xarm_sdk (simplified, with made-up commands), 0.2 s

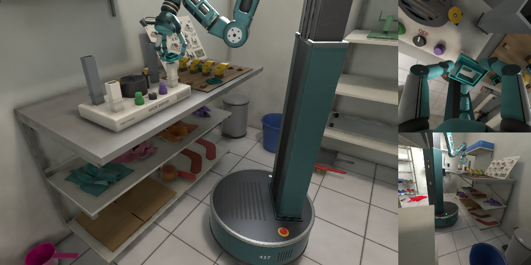R 430 -20 982, 5 -11 -99, -50 -86 7, 58, tips 0 -32 151, 35 20 152, -34 20 152. Base. Camera 204 947 1199, 10 -86 -50, -99 -10 -2
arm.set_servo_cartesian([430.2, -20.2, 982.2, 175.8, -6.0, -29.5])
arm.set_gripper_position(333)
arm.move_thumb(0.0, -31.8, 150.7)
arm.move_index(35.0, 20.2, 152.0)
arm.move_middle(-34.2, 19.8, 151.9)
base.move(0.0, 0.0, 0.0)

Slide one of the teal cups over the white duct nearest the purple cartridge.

arm.set_servo_cartesian([429.6, -21.0, 972.4, 175.6, -6.0, -29.4])
arm.set_gripper_position(249)
arm.move_thumb(0.0, -28.1, 150.0)
arm.move_index(20.1, 15.2, 148.0)
arm.move_middle(-19.8, 13.8, 147.9)
base.move(0.1, 0.0, 0.0)
